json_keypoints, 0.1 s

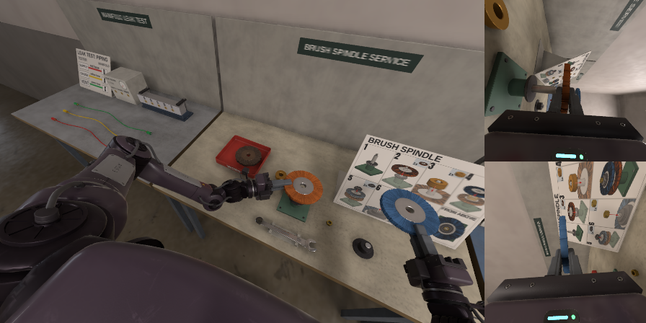R 476 -299 226, 97 26 0, 0 0 -100, 12. L 529 50 140, 58 -82 0, 0 0 100, 12. Base. Camera 125 33 706, 58 29 -76, 45 -89 0
{"right": {"points": [360.4, -329.9, 226.1, 476.3, -298.8, 242.0, 476.3, -298.8, 209.9]}, "left": {"points": [460.2, 147.9, 140.0, 529.2, 49.8, 156.0, 529.2, 49.8, 123.7]}, "base": [0.0, 0.0, 0.000]}

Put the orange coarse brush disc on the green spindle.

{"right": {"points": [360.3, -329.9, 226.0, 476.1, -298.8, 236.9, 476.2, -298.8, 216.7]}, "left": {"points": [459.7, 148.1, 130.8, 528.8, 50.1, 141.6, 528.8, 50.0, 121.2]}, "base": [-0.1, 0.0, 0.000]}
